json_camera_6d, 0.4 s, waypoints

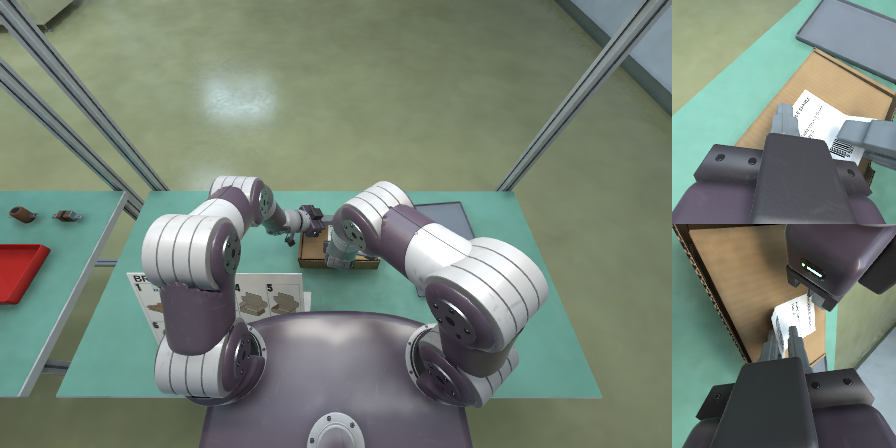R 11 59 878, 0 -7 100, 2 -100 -7, 15. L -15 -12 931, 69 -3 72, 46 79 -40, 0. Base. Head 0 58. Camera 883, 0 -53 -85
{"right": {"position": [0.011, 0.059, 0.878], "rotation": [-1.000, -0.023, 0.000, 0.022, -0.997, -0.069], "gripper": 0.015}, "left": {"position": [-0.015, -0.012, 0.931], "rotation": [0.564, -0.607, -0.559, 0.455, 0.794, -0.403], "gripper": 0.000}, "base": [0.000, 0.000, 0.000], "head": [0.001, 1.013]}

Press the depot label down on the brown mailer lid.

{"right": {"position": [0.010, 0.060, 0.873], "rotation": [-1.000, -0.021, 0.002, 0.021, -0.997, -0.069], "gripper": 0.025}, "left": {"position": [-0.015, -0.010, 0.933], "rotation": [0.568, -0.609, -0.554, 0.455, 0.793, -0.405], "gripper": 0.000}, "base": [0.000, 0.000, 0.000], "head": [0.001, 1.011]}
